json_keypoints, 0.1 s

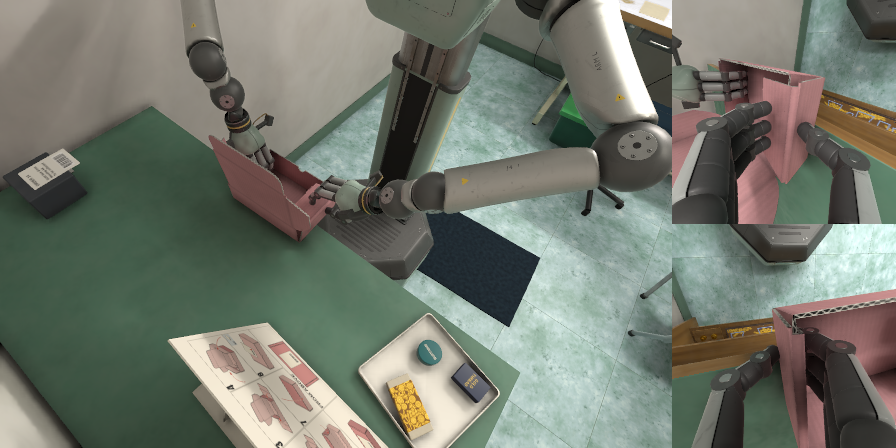R 450 -181 801, -2 24 -97, -2 97 24, 5, tips 0 -13 145, 23 10 146, 0 10 147, -23 11 146. L 443 51 858, 4 -73 -68, -3 68 -74, 28, tips 0 24 145, 23 -22 147, 0 -22 146, -23 -22 147. Base. Camera 867 364 1577, -46 -30 -84, -63 78 7
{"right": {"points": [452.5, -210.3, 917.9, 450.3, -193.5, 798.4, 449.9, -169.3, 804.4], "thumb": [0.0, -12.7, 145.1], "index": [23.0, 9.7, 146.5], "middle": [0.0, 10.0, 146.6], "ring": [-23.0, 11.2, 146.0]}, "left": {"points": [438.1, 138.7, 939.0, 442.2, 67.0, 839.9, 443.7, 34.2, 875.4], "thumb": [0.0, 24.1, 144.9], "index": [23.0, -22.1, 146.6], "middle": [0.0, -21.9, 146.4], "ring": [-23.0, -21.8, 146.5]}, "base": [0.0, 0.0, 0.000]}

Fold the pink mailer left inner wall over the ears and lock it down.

{"right": {"points": [452.5, -210.2, 917.3, 450.4, -190.8, 798.5, 450.1, -171.4, 803.3], "thumb": [0.0, -3.3, 141.2], "index": [23.0, 4.7, 144.8], "middle": [0.0, 3.4, 144.0], "ring": [-23.0, 7.5, 144.8]}, "left": {"points": [438.6, 127.5, 944.3, 442.3, 60.9, 841.7, 444.0, 26.3, 875.6], "thumb": [0.0, 24.4, 144.8], "index": [23.0, -22.4, 146.6], "middle": [0.0, -22.2, 146.5], "ring": [-23.0, -21.8, 146.8]}, "base": [0.0, 0.1, 0.000]}
